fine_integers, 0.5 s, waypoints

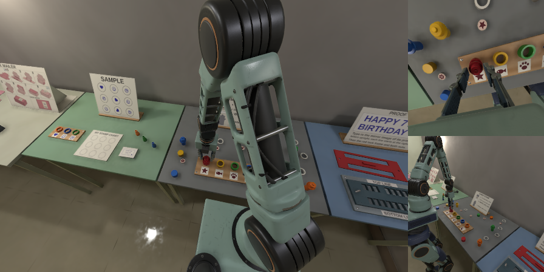R 346 206 81, 1 0 -100, 1 -100 0, 44. Base. Camera -9 149 772, 57 11 -81, 19 -98 0
34582,20557,8058,31408,103,94,4394,0,0,0

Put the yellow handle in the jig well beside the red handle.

36447,21435,11058,31426,-8,64,4394,-49,5,-2
